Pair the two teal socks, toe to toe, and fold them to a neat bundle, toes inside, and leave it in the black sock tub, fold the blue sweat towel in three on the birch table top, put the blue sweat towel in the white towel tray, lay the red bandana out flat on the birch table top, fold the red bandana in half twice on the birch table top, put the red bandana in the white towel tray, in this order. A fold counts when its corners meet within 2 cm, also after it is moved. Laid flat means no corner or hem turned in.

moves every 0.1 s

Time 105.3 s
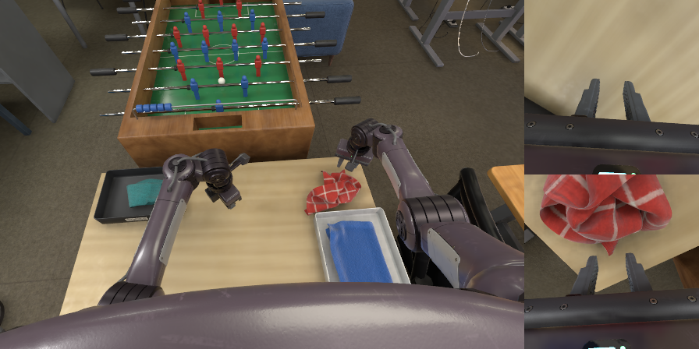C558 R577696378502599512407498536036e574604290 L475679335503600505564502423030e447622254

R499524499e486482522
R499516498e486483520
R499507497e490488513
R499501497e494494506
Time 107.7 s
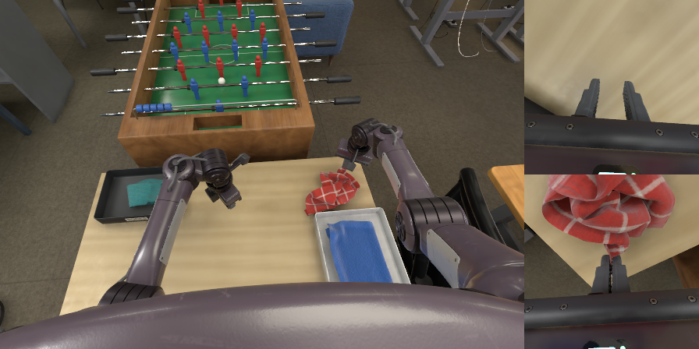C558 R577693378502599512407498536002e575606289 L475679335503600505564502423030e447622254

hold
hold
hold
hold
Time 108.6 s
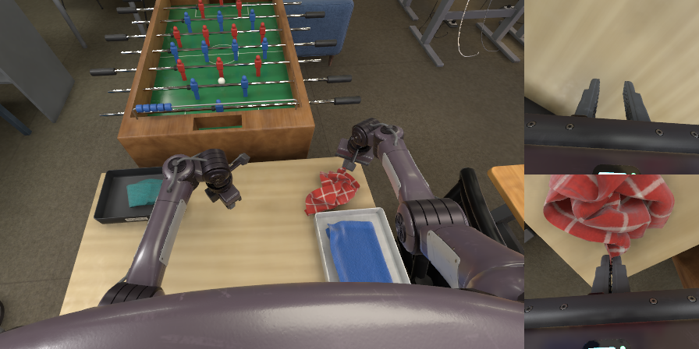C558 R577693377502599512407497536002e575606288 L475679335503600505564502423030e447622254

hold
R496489498502505503500 L498497499501500498500
R493476498504510506500 L496494499503501496504
R489461496506515510500 L494490498505501493500
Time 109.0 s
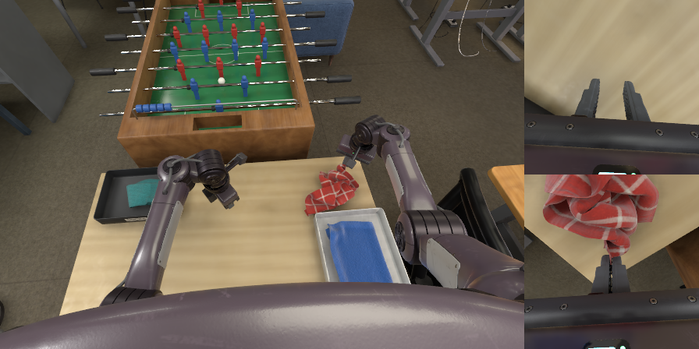C559 R575686377497599516411490545002e575609284 L474678334508599508563501422030e447622252

R486448496508520514500e479520477 L493488497506501491506
R486442495508524517500 L492486497506501490500e511503485
R487445495507523518500 L491487499506501490500e515502486
R492466497504514511500 L495492499504501494500e502500497
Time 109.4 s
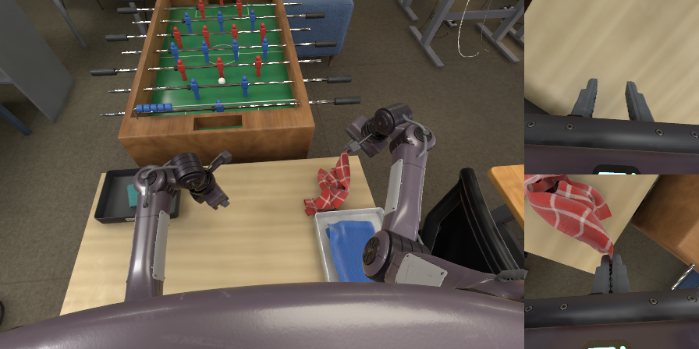C558 R571663376481593531436465568002e561617276 L471672334522596517562499422036e452624246

R496490499500505504500 L498497500e485499508
L499500501500500500500e475499513
Le470498513
Le468496512
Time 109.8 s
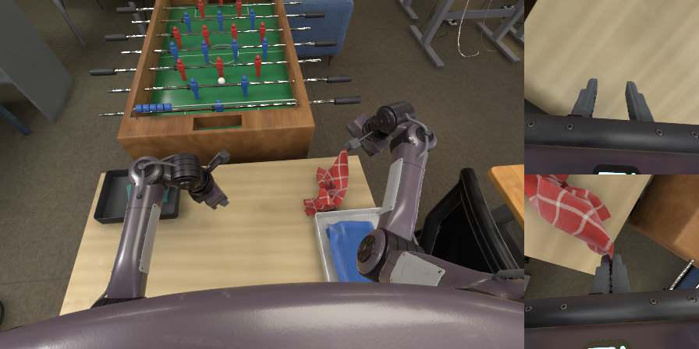C558 R570663376481593530437464569002e559616276 L471672334522596517562500421036e442623249

Le467493512
Le467491513
Le467490514
L500499499e468488515
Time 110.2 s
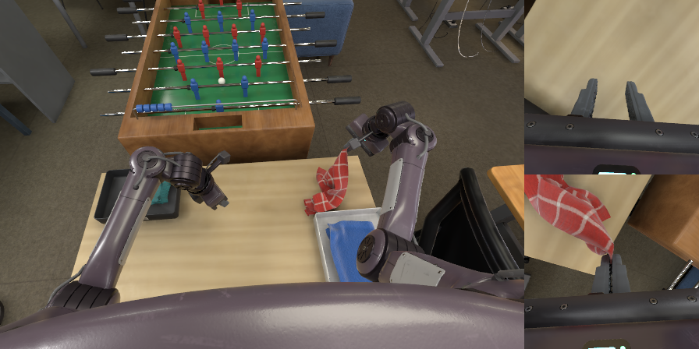C558 R570662376481593530437464569002e559616276 L471672334522596517562500422036e428619254

Le470485515
Le471483515
Le473482516
Le476481517
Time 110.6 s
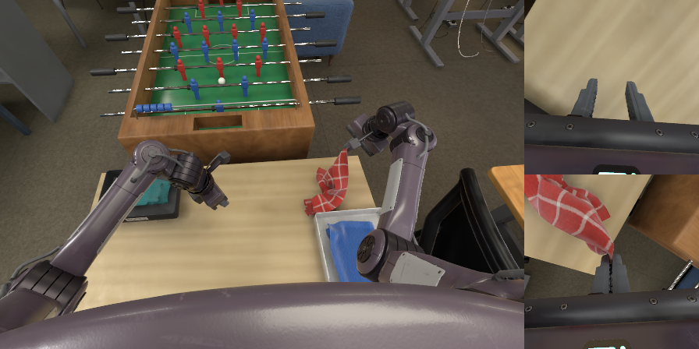C558 R570662376481593530437464569002e559616276 L471672334522596517562500422036e415613260

R498493498501502502500 L499498499501500498503e478482513
R492471498503511510500 L496493499503501494500e478488498
R487456497504517515500 L494489498505501492500
R490469496502512510500e477491510 L494492497504501494500
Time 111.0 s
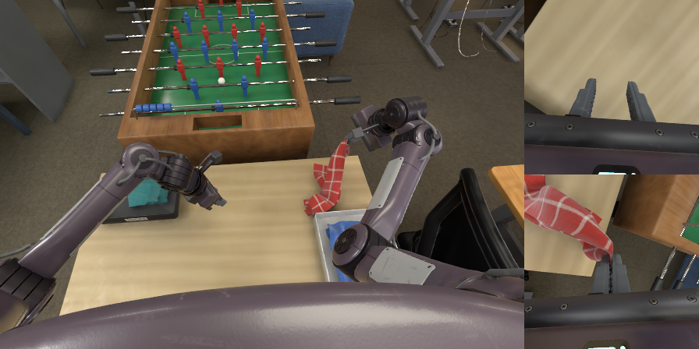C558 R567650375473588538455453576002e548615277 L470669334530593521561499421039e405607259

R496489497e503495509 L497497498
Re515497508 L501499500
Re517498507
Re518498506
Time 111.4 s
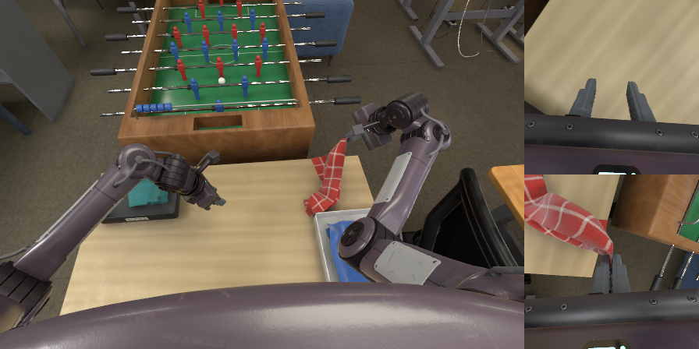C558 R566649375473588538456454577002e550614280 L469669334531593522561498421039e404607258

Re521498504
Re524499503
Re527499501
Re529499499
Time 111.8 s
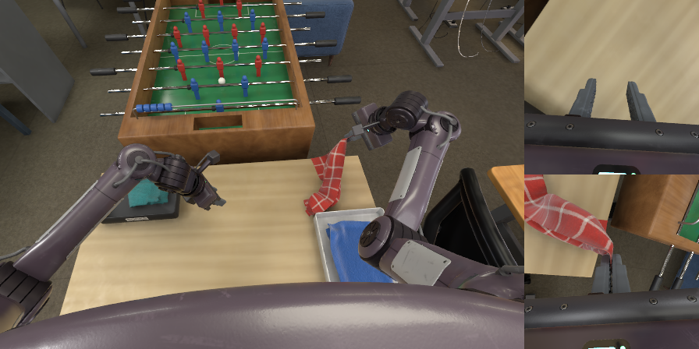C558 R567649375473588538456454577002e560614281 L470669334531593522561498421039e404607258

R501499499500500501500e531498498
Re531497497
Re531496496
Re532495496
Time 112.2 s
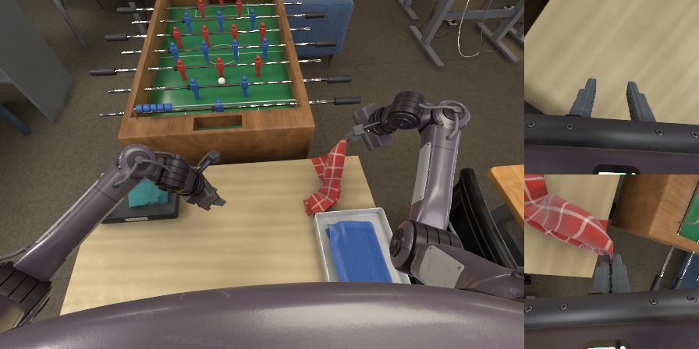C558 R567650375473588538457454577002e573613279 L469669334531593522561498421039e404607258

Re531493497
Re530490497
Re530488498
Re529486499
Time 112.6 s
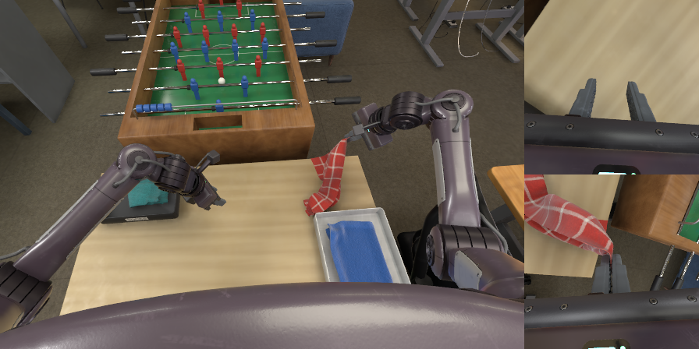C558 R567650375473588538457454577002e587609277 L469669334531593522561498421039e404607258

R499498499e527484500
Re526482501
Re525481502
Re523480503
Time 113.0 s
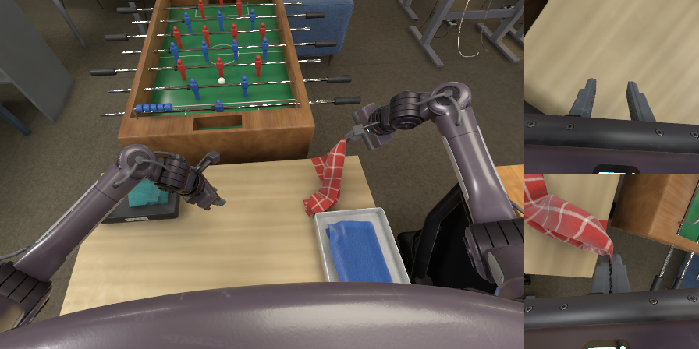C558 R566650375473588538457453577002e599602277 L469669334531593522561498421039e404607258

Re521479504
Re519478505
Re516478505
R494491498501503503500e515478503 L498497499501500498503
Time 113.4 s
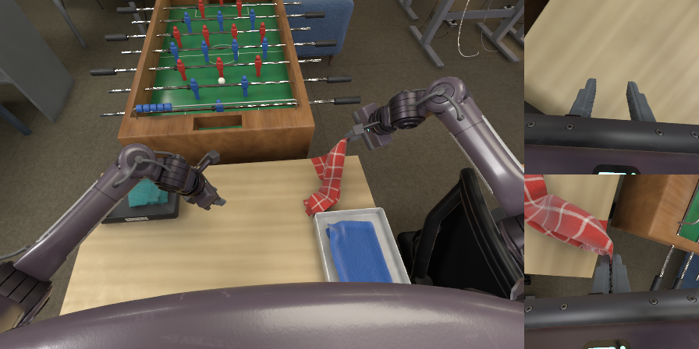C558 R566649375472588538457453577002e608592278 L469669334531593522561498421039e404607258

R482472495502510511500e513487496 L495492498504500494500
R469456492502515517500 L492487497507501490504
R461451489501516518500 L490484496508501488500
R459452489501516519500 L489484498509501488507
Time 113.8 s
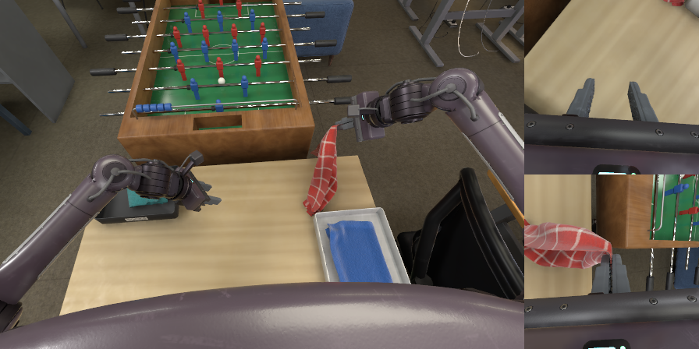C558 R553631372461579547487445582002e613589274 L466663333544584530560497420046e398605249

R458455490500515519500 L490485499509502488500
R459455492500514520500 L491485499508502488500
R459455492499514520500 L492484499508501488500
R460457490499513520500 L492484498509501489504
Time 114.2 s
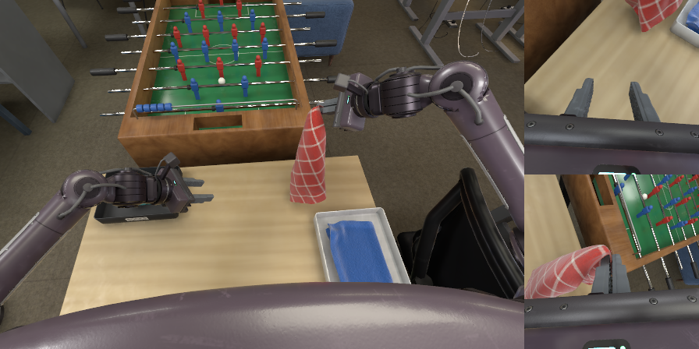C558 R535611368451566556522447582002e610593273 L462657333559571539557498418050e392601239

R460460490499511519500 L492485497509501489500
R462464490499509517500 L492486497508501489500
R463468491498507515500 L492486498507501490500
R464472492498506513500 L492487499507500490504
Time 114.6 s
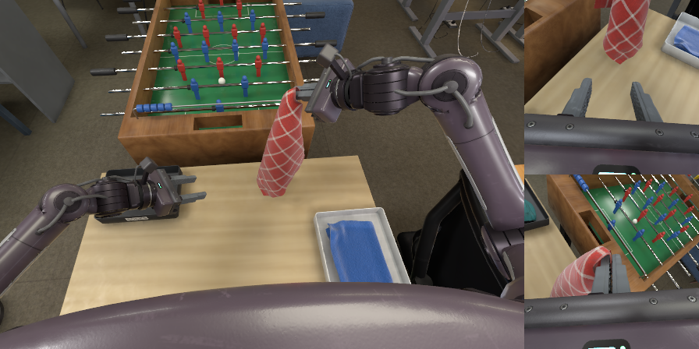C558 R518596365444555562544457579002e604598277 L459650333570555546556499417054e389598231

R465474492498506512500 L493487499507500490500
R465474491499506513500 L494487498507501491500
R465473491499505513500 L494487498507501491500
R470476492499504511500 L494489498507500492500
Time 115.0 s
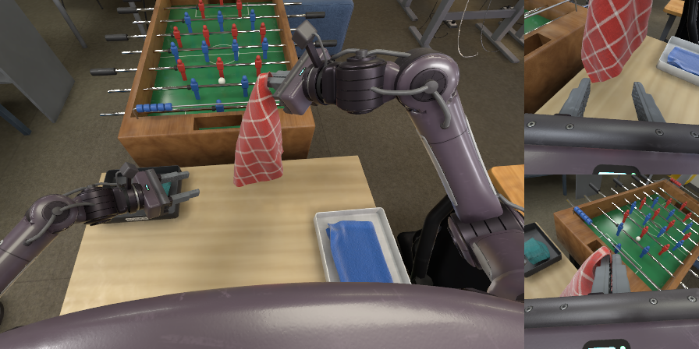C558 R502585361440545565558468575002e595601283 L456645332577540550555500417054e388597226

R478483494499503508500 L496492498505500494500
R487489496499502506500 L499494498503500496500
L501496499501500498500
R501499498 L501499499
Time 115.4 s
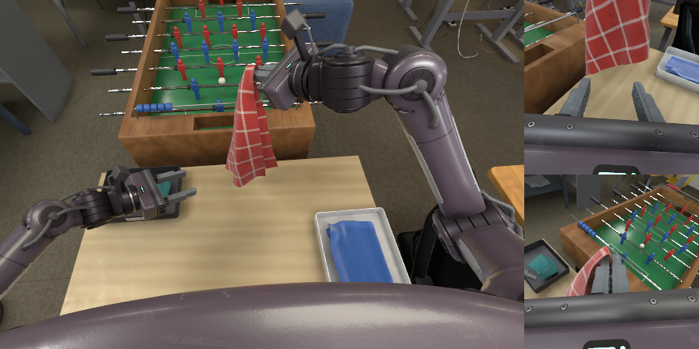C558 R497581360438542566561473574002e590602285 L455643332579534552555500416054e388597224

hold
hold
R501499499 L501499499
hold
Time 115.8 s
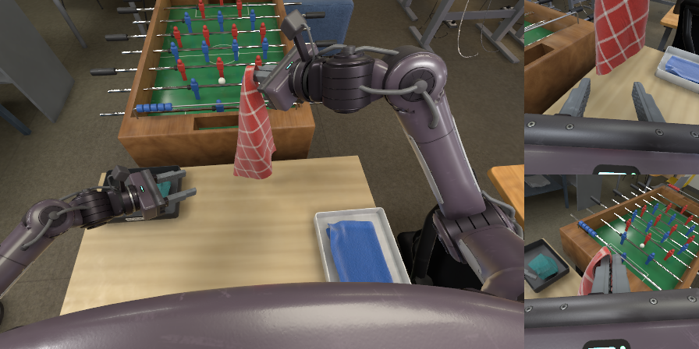C558 R497582360438542566561473574002e590602285 L455643332579534552555500416054e388597224

L502499499
L503499499
hold
hold
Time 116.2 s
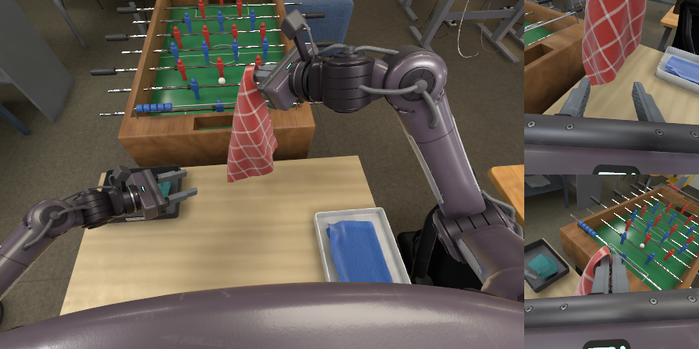C558 R497582360438542566561473574002e590602285 L455643332579534552555500416054e388597224

hold
hold
hold
hold
